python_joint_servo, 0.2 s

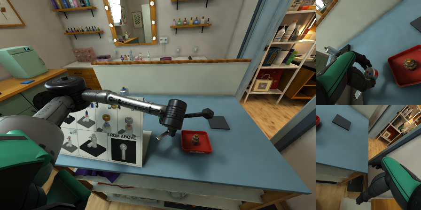R joints -3 29 24 146 37 -102 12, 381 -310 121, -1 -1 -100, 100 -1 -1, 96, tips 15 -12 123, 21 106 124, 4 106 125, -13 107 122, -28 104 102. L joints 93 49 -95 132 49 -102 112, 440 141 106, 1 1 -100, -86 -51 -1, 33, tips 15 -21 124, 24 -69 125, 6 -68 125, -10 -41 57, -22 -41 52. Torso joints 270. Base. Head 27 32. Camera 150 40 487, 69 38 -62, 45 -89 -5
right.servo_j([-0.057, 0.506, 0.417, 2.551, 0.648, -1.783, 0.209])
right.gripper.move(0.096)
right.move_thumb(0.015, -0.012, 0.123)
right.move_index(0.021, 0.106, 0.124)
right.move_middle(0.004, 0.106, 0.125)
right.move_ring(-0.013, 0.107, 0.122)
right.move_little(-0.028, 0.104, 0.102)
left.servo_j([1.627, 0.854, -1.650, 2.309, 0.853, -1.772, 1.951])
left.gripper.move(0.033)
left.move_thumb(0.015, -0.021, 0.124)
left.move_index(0.024, -0.069, 0.125)
left.move_middle(0.006, -0.068, 0.125)
left.move_ring(-0.010, -0.041, 0.057)
left.move_little(-0.022, -0.041, 0.052)
torso.move(0.270)
base.move(0.000, 0.000, 0.000)
head.move(0.471, 0.559)

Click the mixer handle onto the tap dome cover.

right.servo_j([-0.066, 0.504, 0.415, 2.549, 0.642, -1.774, 0.206])
left.servo_j([1.698, 0.848, -1.576, 2.280, 0.976, -1.848, 1.949])
left.gripper.move(0.017)
left.move_thumb(0.016, -0.040, 0.119)
left.move_index(0.023, -0.060, 0.123)
left.move_middle(0.006, -0.061, 0.122)
left.move_ring(-0.011, -0.042, 0.057)
left.move_little(-0.021, -0.041, 0.051)
torso.move(0.272)
